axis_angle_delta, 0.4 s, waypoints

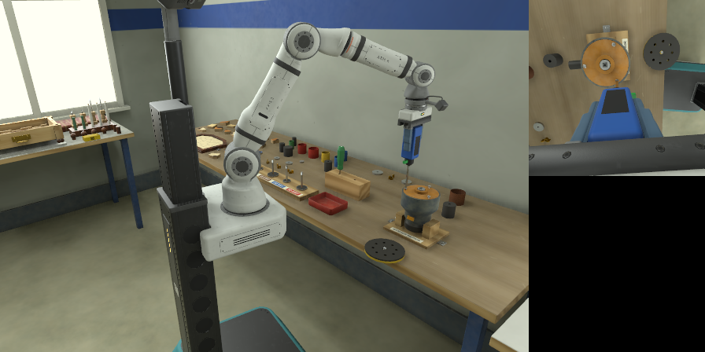R 556 -229 1076, 1 -1 -100, -99 -17 -1, 42. Base. Camera -399 -1061 1484, 41 82 -39, 89 -46 -4

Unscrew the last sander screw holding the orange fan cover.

position: 0.1 -0.1 -1.0; rotation: -0.84 0.54 0.07 0.4; gripper: 3.2
base: 0.0 0.0 0.0
